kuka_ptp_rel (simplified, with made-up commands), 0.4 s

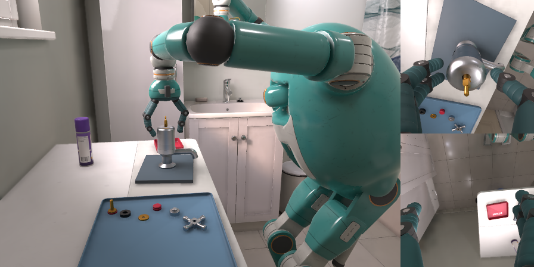R joints -59 105 124 124 -52 111 142, 275 -343 329, 0 0 -100, 0 100 0, 126, tips 0 -75 146, 12 74 147, -12 74 147. L joints 116 44 -79 96 -83 87 -90, 491 25 130, 0 -1 -100, -97 -24 1, 65, tips 0 42 146, 12 -40 147, -12 -40 147. Torso joints 400. Base. Camera 469 931 374, -8 -96 -28, -100 9 0

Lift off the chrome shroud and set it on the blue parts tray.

L: PTP_REL {A1 -0.67, A2 -0.24, A3 -0.35, A4 0.03, A5 -0.70, A6 -0.60, A7 0.08}
L: GRIP(49.4)
L: SET_thumb({thumb_x 0.0, thumb_y -6.4, thumb_z 0.0})
L: SET_index({index_x 0.0, index_y 6.2, index_z 0.0})
L: SET_middle({middle_x 0.0, middle_y 6.3, middle_z 0.0})
